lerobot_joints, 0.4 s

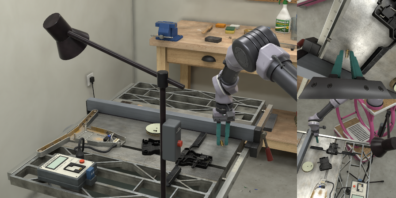R joints 75 63 -25 75 15 56 -14, 234 -794 12, 0 0 -100, 94 -33 0, 20. Camera 1037 623 877, -30 -87 -39, -94 34 -2
{"j1.pos": 74.9, "j2.pos": 62.6, "j3.pos": -24.7, "j4.pos": 75.4, "j5.pos": 14.8, "j6.pos": 56.3, "j7.pos": -13.5, "grip.pos": 25}

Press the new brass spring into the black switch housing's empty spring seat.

{"j1.pos": 74.8, "j2.pos": 62.4, "j3.pos": -24.8, "j4.pos": 75.3, "j5.pos": 14.6, "j6.pos": 56.6, "j7.pos": -13.4, "grip.pos": 0}
